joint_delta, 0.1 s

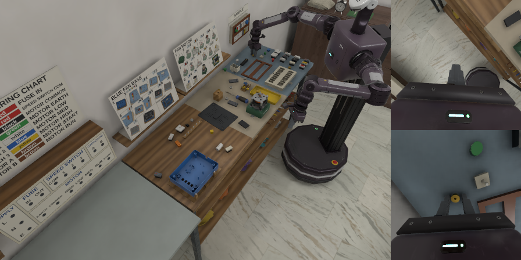R joints 81 63 -121 44 -58 23 -131, 438 -642 16, 1 0 -100, -50 87 -1, 29. L joints 122 65 -120 101 -80 3 119, 512 373 238, 20 7 -98, -7 -99 -8, 0. Torso joints 757. Base. Camera 1092 1354 1440, -3 -65 -76, -99 12 -6

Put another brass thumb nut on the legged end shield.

R500500500500500500500471 B500500500
